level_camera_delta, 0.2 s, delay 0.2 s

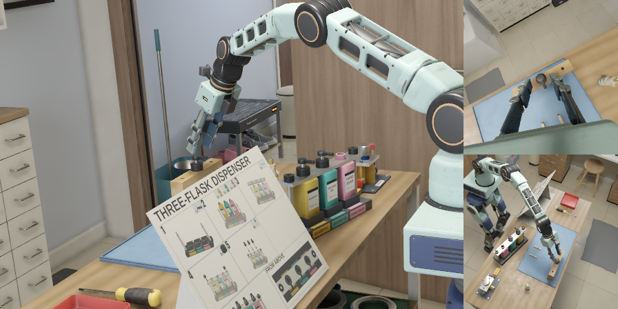R -118 504 1920, -37 86 34, 66 -1 75, 47. Base. Camera 694, -2 27 96, 100 8 0

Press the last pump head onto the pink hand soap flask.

R499504502501498501500 B500500500
